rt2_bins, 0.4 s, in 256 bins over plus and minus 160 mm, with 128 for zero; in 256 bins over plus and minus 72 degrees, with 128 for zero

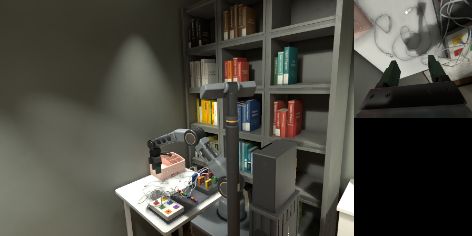R 589 97 171, 0 0 -100, -95 31 0, 65. Base. Camera -494 832 762, 74 -65 -18, -67 -74 -6

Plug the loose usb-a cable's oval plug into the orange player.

0 132 51 107 128 128 164 121 128 128 128
